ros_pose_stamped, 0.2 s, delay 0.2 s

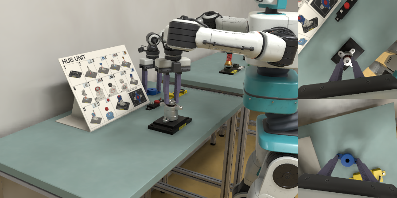R 579 -302 26, 0 0 -100, -63 -77 0, 76. L 408 78 105, 0 0 -100, -83 -55 0, 30. Base. Camera 182 1353 531, 23 -92 -31, -97 -25 2
right_pose: {position: {x: 0.5785, y: -0.3021, z: 0.0258}, orientation: {x: 0.942, y: -0.336, z: 0.000, w: 0.000}}
right_gripper: {position: 0.0756}
left_pose: {position: {x: 0.4082, y: 0.0785, z: 0.1055}, orientation: {x: -0.881, y: 0.473, z: 0.000, w: 0.000}}
left_gripper: {position: 0.0304}
base: {forward: 0.0000, left: 0.0000, turn_left: 0.000}

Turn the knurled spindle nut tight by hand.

right_pose: {position: {x: 0.5786, y: -0.3021, z: 0.0259}, orientation: {x: 0.942, y: -0.336, z: 0.000, w: 0.000}}
left_pose: {position: {x: 0.4082, y: 0.0784, z: 0.1055}, orientation: {x: -0.879, y: 0.478, z: 0.000, w: 0.000}}
left_gripper: {position: 0.0415}
base: {forward: -0.0001, left: 0.0000, turn_left: 0.000}
